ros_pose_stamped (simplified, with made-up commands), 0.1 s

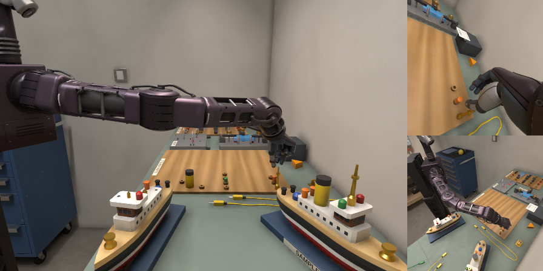R 504 -610 87, 6 2 -100, 98 -18 6, 19, tips 13 24 105, 20 56 106, 5 55 105, -8 34 55, -18 33 49. Base. Camera -177 -845 357, 77 58 -26, 60 -80 -1
pose: {position: {x: 0.5044, y: -0.6097, z: 0.0870}, orientation: {x: 0.767, y: 0.641, z: 0.031, w: 0.011}}
gripper: {position: 0.0193}
thumb: {thumb_x: 0.0128, thumb_y: 0.0235, thumb_z: 0.1047}
index: {index_x: 0.0203, index_y: 0.0555, index_z: 0.1057}
middle: {middle_x: 0.0055, middle_y: 0.0554, middle_z: 0.1050}
ring: {ring_x: -0.0081, ring_y: 0.0336, ring_z: 0.0552}
little: {little_x: -0.0182, little_y: 0.0328, little_z: 0.0494}
base: {forward: 0.0000, left: 0.0000, turn_left: 0.000}

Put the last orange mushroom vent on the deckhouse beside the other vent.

pose: {position: {x: 0.5055, y: -0.6090, z: 0.0791}, orientation: {x: 0.767, y: 0.641, z: 0.031, w: 0.012}}
thumb: {thumb_x: 0.0130, thumb_y: 0.0236, thumb_z: 0.1047}
middle: {middle_x: 0.0055, middle_y: 0.0558, middle_z: 0.1051}
ring: {ring_x: -0.0082, ring_y: 0.0344, ring_z: 0.0548}
little: {little_x: -0.0178, little_y: 0.0332, little_z: 0.0486}
